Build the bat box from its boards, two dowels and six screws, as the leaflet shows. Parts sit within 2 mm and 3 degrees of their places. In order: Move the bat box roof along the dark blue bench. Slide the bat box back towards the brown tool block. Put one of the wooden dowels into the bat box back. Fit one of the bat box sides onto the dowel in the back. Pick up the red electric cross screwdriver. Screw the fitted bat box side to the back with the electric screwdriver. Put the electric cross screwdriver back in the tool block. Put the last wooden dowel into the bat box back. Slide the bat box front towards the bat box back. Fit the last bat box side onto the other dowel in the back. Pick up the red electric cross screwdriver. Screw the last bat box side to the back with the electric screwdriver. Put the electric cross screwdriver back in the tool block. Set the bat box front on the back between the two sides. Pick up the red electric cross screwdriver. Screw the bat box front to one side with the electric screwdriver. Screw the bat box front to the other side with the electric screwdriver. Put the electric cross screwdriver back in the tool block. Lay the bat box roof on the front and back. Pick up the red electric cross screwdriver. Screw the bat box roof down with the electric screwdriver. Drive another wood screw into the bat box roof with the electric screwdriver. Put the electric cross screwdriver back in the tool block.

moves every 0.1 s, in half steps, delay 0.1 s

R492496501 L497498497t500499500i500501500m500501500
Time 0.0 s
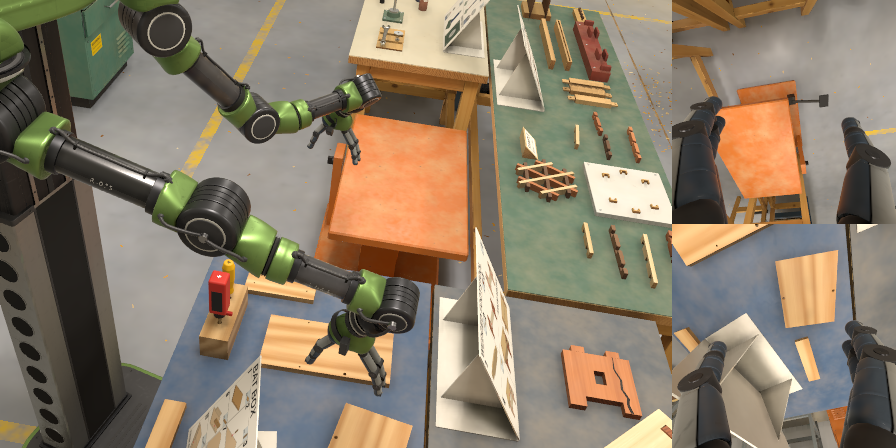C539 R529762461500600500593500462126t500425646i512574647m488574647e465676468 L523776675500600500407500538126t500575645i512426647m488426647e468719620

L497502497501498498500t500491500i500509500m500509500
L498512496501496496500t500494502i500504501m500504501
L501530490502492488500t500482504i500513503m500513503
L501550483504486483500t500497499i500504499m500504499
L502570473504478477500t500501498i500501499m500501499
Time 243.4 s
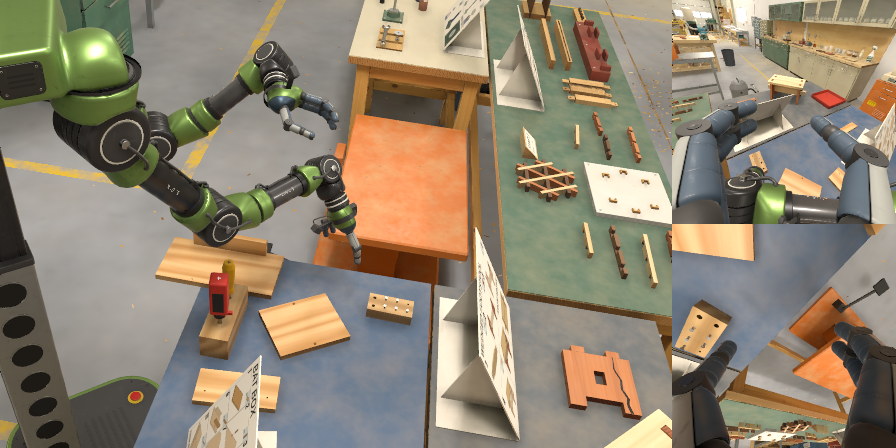C539 R533790596517597520438495578100t500441645i512558646m488558647e454728535 L510695576575521437435503424058t500538645i512463646m488463646e409729602

R495418614520486473500t500512500i500488500m500488500
R487418602522490474500t500509500m500493500
R481426584522494477500t500502500i500497500m500497500
R481444560520498483500t500508500i500493500m500493500
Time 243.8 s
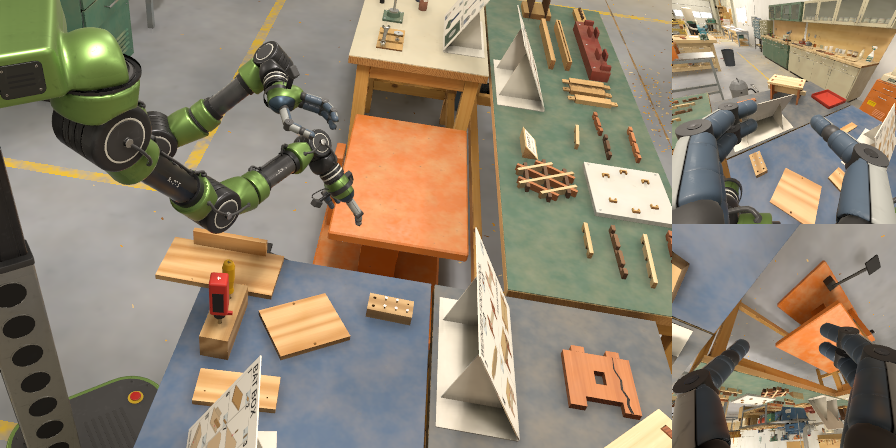C539 R532778614529590532432496573074t500454645i512545646m488546646e451726540 L509695576575521437435503424058t500538645i512463646m488463646e409729602

R485462537515500489500t500501500i500499500m500498500
R489480519
R494492508505500497500
hold
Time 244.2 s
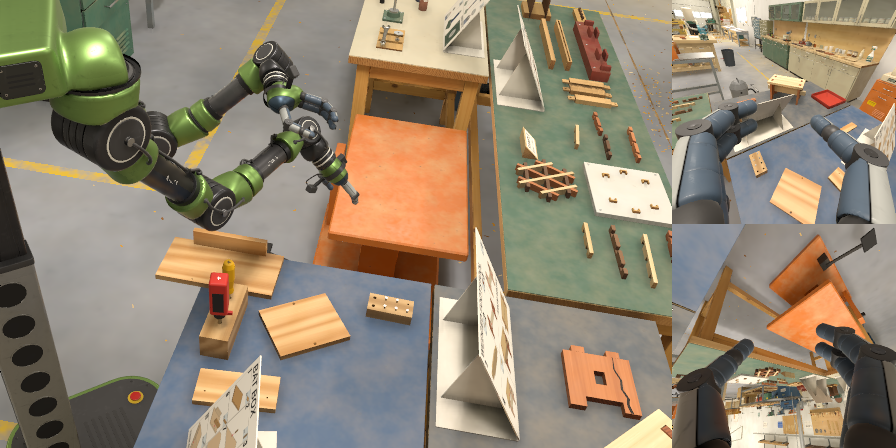C539 R530771621534585539431495572070t500456646i512544646m488543646e449727541 L509695576575521437435503424058t500538645i512463646m488463646e409729602

Rt500499500
R498498499
hold
B500504499
B499515494
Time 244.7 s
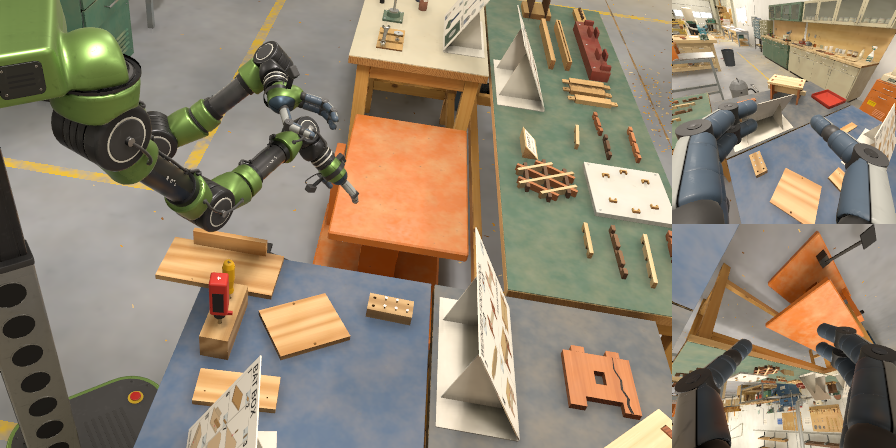C539 R530771621535585540431495572071t500455646i512544646m488543646e449727541 L509695576575521437435503424058t500538645i512463646m488463646e409729602

B499530488
B499544483
B499552480
B499555479
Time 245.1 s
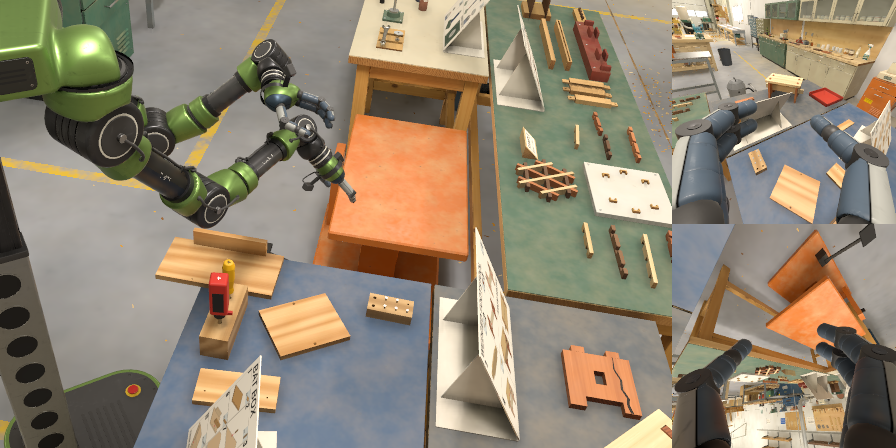C539 R526771625536585539434494575071t500455646i512544646m488543646e440727551 L504695581572522434432503426058t500538645i512463646m488463646e403729614

B499551481
B499541485
B499525490
hold
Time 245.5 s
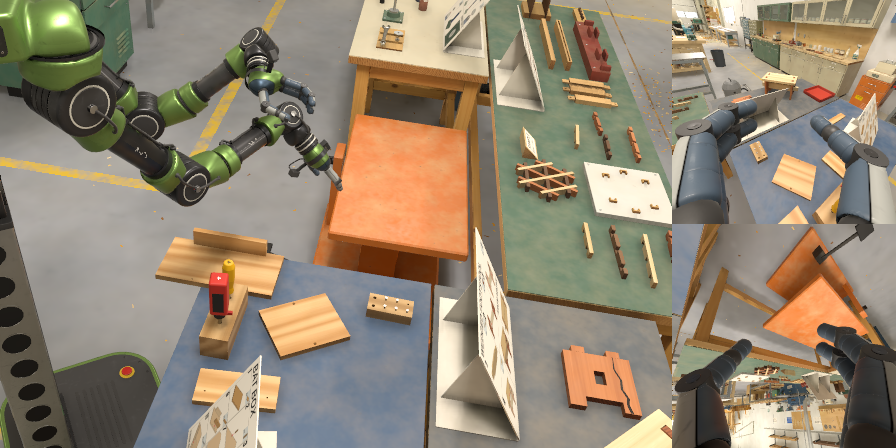C539 R519771636538585536437495578071t500455646i512544646m488543646e432727561 L494695593569521431429502430058t500538645i512463646m488463646e398729626

hold
hold
hold
hold
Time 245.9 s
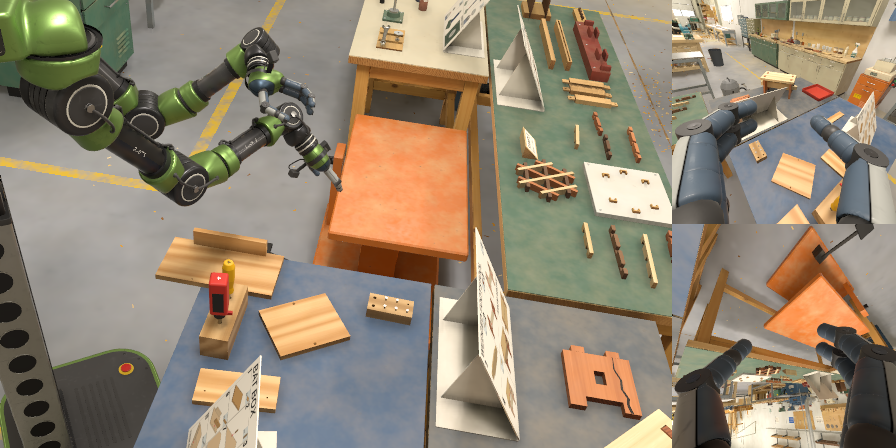C539 R520772633538585537438494578071t500455646i512544646m488543646e432727561 L496695590569522431429503430058t500538645i512463646m488463646e398729626

L492498509
hold
hold
hold
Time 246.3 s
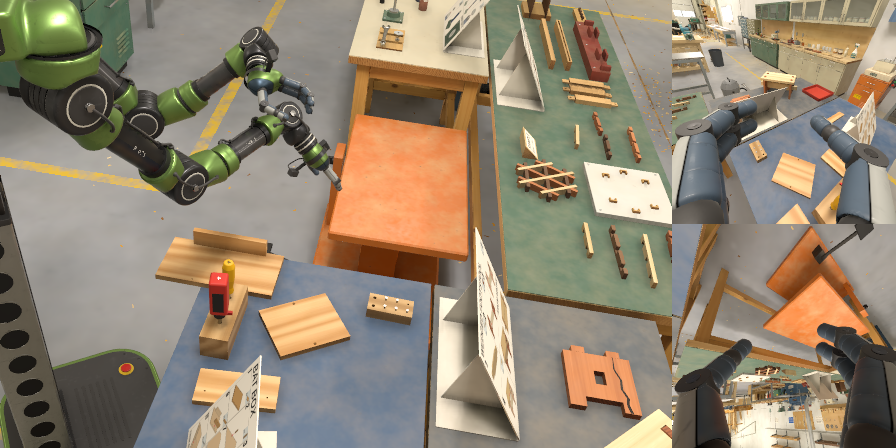C539 R519771635538585536438495578071t500455646i512544646m488543646e432727562 L495695592569521431429503430058t500538645i512463646m488463646e398729627

hold
R498502499 L498502496
R497512500e503510503 L497512500e502512501
R497526500e503526503 L496528502e502528501
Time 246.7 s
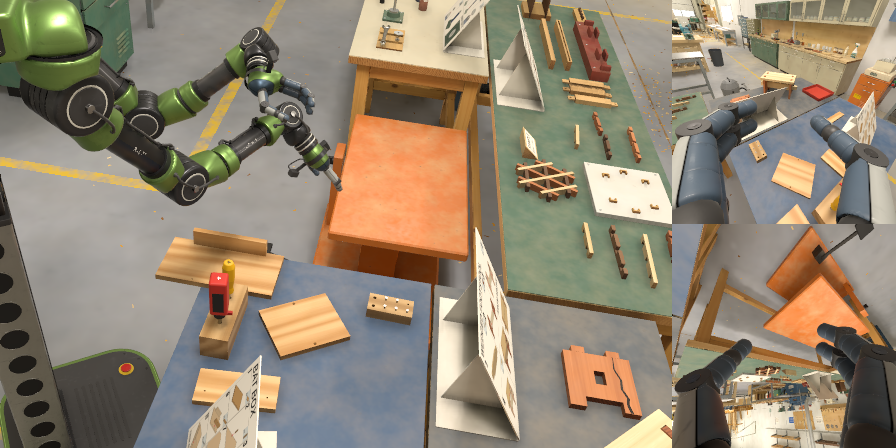C539 R520772635538585536438495578071t500455646i512544646m488543646e432727561 L495695591569521431429503430058t500538645i512463646m488463646e397729626

R497544500e503542503 L497544500e502544501
R498558499e503550503 L498558499e500552500
R500564497e503552503 L500562497e499556502
R500560497e503554503 L498560499e500556500
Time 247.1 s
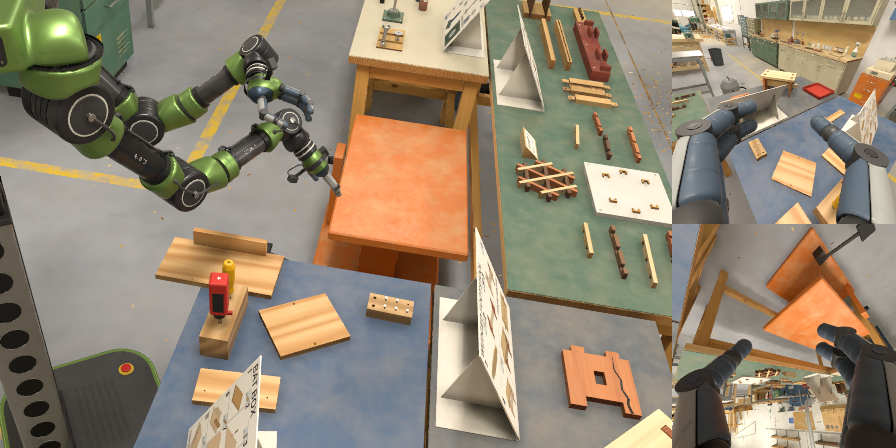C539 R520779635538585536438495578071t500455646i512544646m488543646e432735562 L495703592569521431429503430058t500538645i512463646m488463646e397737626

R497560497e502554501 L497558497e500556500
R497556497e503554503 L496556499e502556501
R496556499e503554503 L496556499e502556501
R498554499e503554503 L498556499e502556501
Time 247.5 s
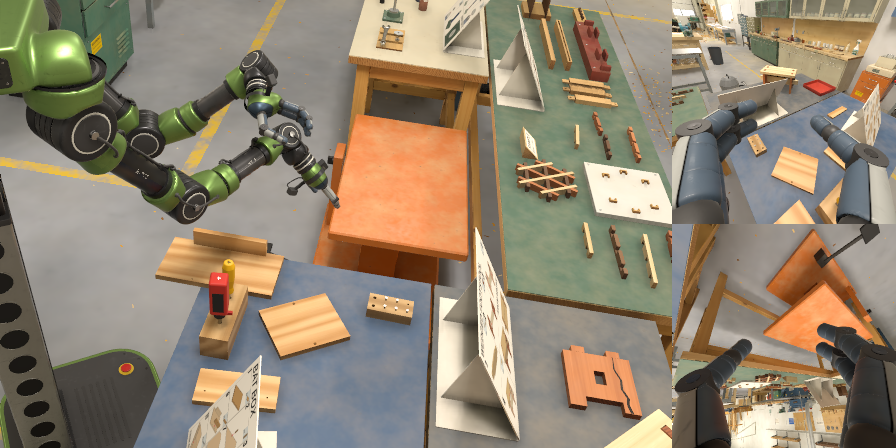C539 R520789635538585536438495578071t500455646i512544646m488543646e432744561 L495713592569521431429503430058t500538645i512463646m488463646e397746626

R498554499e503554503 L498556499e503554503
R498552499e503552503 L498554499e504554501
R498554499e503552503 L498554499e502554501
R498554499e503552503 L498554499e502554501
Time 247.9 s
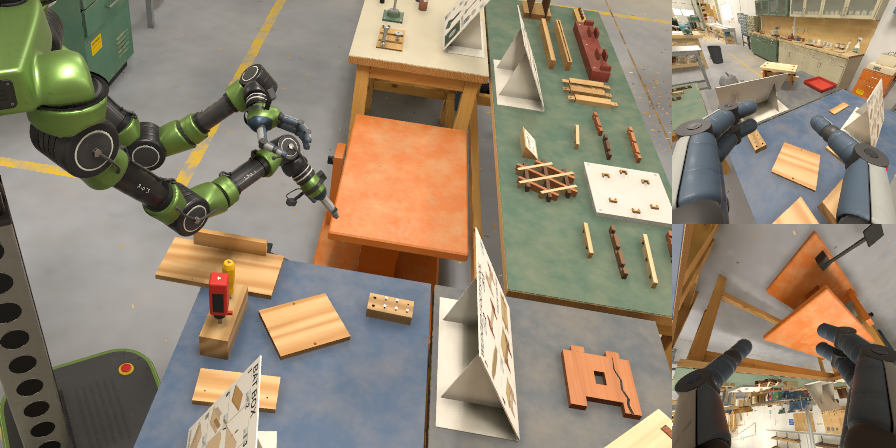C539 R520798635538585536438495578071t500455646i512544646m488543646e432753561 L495722592569521431429503430058t500538645i512463646m488463646e397755626

R498552499e503552503 L498552499e504552501
R498552499e503552503 L498552499e503554503
R498548499e503552503 L497548497e504552501
R498540499e503552503 L497540497e509550502
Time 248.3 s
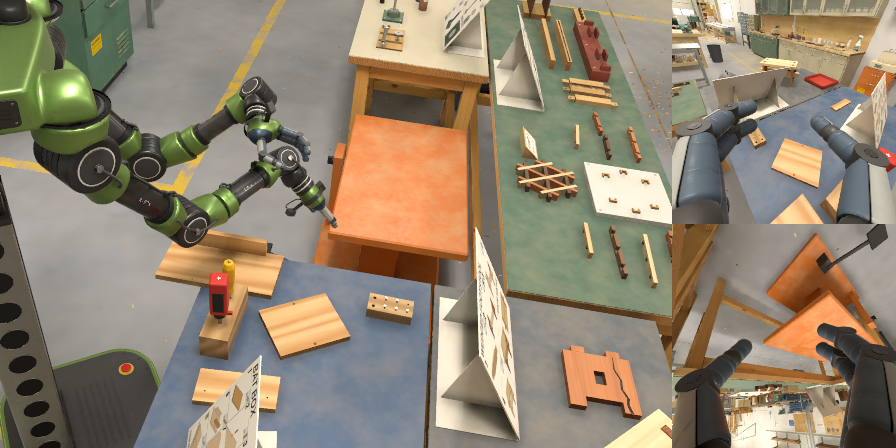C539 R520807635538585536438495578071t500455646i512544646m488543646e432762561 L495731592569521431429503430058t500538645i512463646m488463646e397764626

R498524499 L497524497
hold
hold
hold
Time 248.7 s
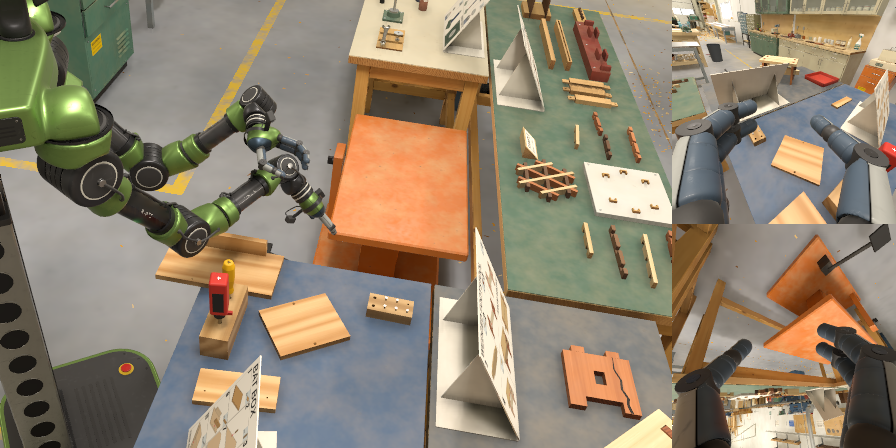C539 R520811635538585536438495578071t500455646i512544646m488543646e432767562 L495735592569521431429503430058t500538645i512463646m488463646e398768626

R505494497501504498500 L495478488501502496500
R517484496505508497500 L493456478502502488500
R539466491511516493500 L492434469500504484500
R560450485516522493500 L490432468500502484500
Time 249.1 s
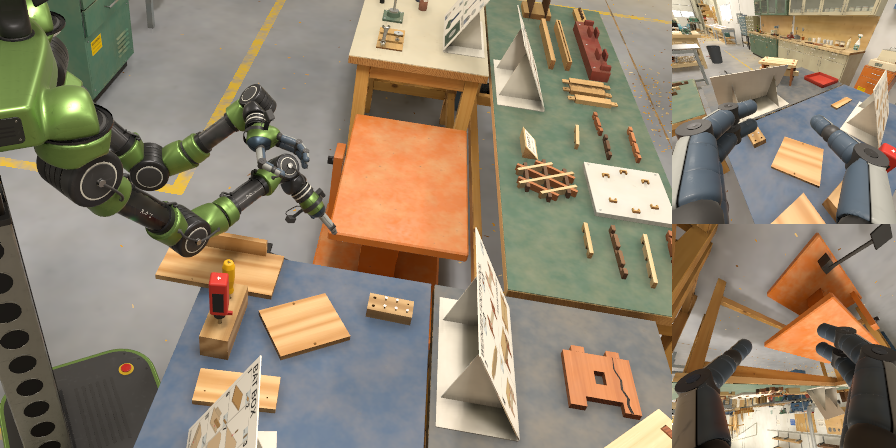C539 R521810635540584537440494579071t500455646i512544646m488543646e433766562 L495731590569519430428505431058t500538645i512463646m488463646e399767626

R581434479522530490500 L492448475499502489500
R594424472526536488500
R600418462529538485500
R604416455530540483500
